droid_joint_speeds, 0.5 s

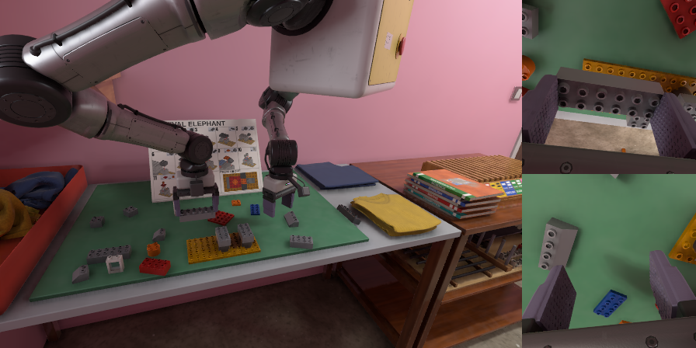R joints 53 11 -129 120 34 -77 -40, 143 -33 89, 0 0 -100, 19 98 0, 71. L joints 64 37 -120 119 45 -65 61, 297 151 116, 0 0 -100, -61 -79 0, 89. Torso joints 521. Base. Camera -194 586 486, 51 -77 -38, -83 -56 4

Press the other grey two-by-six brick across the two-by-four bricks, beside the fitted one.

[-0.12, 0.25, 0.01, 0.07, -0.21, -0.01, -1.32, 0.24, -0.28, -0.23, -0.05, 0.16, -0.33, -0.29, 0.41, 0.16, -0.001, 0.000, 0.000, 0.000]
